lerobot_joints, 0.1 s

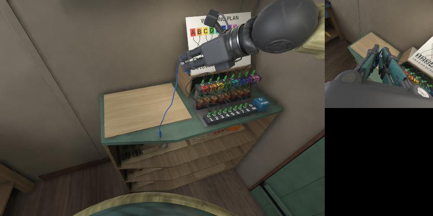R joints 126 51 86 136 88 45 45, 553 22 1302, 48 66 -57, 81 -59 -1, 10. Torso joints 657. Base. Camera 131 15 1509, 70 14 -70, 20 -98 0
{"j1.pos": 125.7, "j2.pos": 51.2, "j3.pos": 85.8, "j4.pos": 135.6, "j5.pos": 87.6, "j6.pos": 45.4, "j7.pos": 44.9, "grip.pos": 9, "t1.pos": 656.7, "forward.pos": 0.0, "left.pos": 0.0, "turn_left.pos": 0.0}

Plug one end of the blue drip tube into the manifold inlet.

{"j1.pos": 125.7, "j2.pos": 51.1, "j3.pos": 85.8, "j4.pos": 135.6, "j5.pos": 87.5, "j6.pos": 45.4, "j7.pos": 45.0, "grip.pos": 0, "t1.pos": 656.8, "forward.pos": 0.0, "left.pos": 0.0, "turn_left.pos": 0.0}
